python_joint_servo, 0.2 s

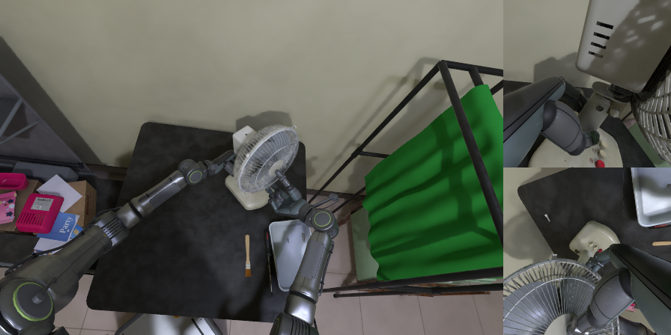R joints 60 -12 33 57 -68 103, 749 253 235, 1 100 9, 0 9 -100, 112, tips 17 -9 147, 29 121 149, 8 121 149, -12 49 69, -25 48 63. L joints 14 27 80 52 -31 44, 750 374 117, 51 -71 -49, -81 -58 0, 35, tips 19 -28 147, 29 -79 149, 7 -83 149, -12 -51 67, -26 -50 61. Torso joints 773. Camera 347 78 1097, 38 27 -88, 75 -65 12
right.servo_j([1.047, -0.208, 0.581, 1.002, -1.186, 1.801])
right.gripper.move(0.112)
right.move_thumb(0.017, -0.009, 0.147)
right.move_index(0.029, 0.121, 0.149)
right.move_middle(0.008, 0.121, 0.149)
right.move_ring(-0.012, 0.049, 0.069)
right.move_little(-0.025, 0.048, 0.063)
left.servo_j([0.249, 0.466, 1.401, 0.903, -0.535, 0.766])
left.gripper.move(0.035)
left.move_thumb(0.019, -0.028, 0.147)
left.move_index(0.029, -0.079, 0.149)
left.move_middle(0.007, -0.083, 0.149)
left.move_ring(-0.012, -0.051, 0.067)
left.move_little(-0.026, -0.050, 0.061)
torso.move(0.773)

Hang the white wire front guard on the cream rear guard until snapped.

right.servo_j([1.038, -0.208, 0.588, 1.011, -1.185, 1.795])
right.gripper.move(0.098)
right.move_thumb(0.018, -0.008, 0.148)
right.move_index(0.029, 0.121, 0.150)
right.move_middle(0.008, 0.121, 0.150)
right.move_ring(-0.012, 0.048, 0.077)
right.move_little(-0.025, 0.047, 0.067)
left.servo_j([0.249, 0.460, 1.401, 0.899, -0.535, 0.766])
left.gripper.move(0.020)
left.move_thumb(0.023, -0.070, 0.132)
left.move_index(0.026, -0.058, 0.142)
left.move_middle(0.007, -0.061, 0.141)
left.move_ring(-0.012, -0.051, 0.066)
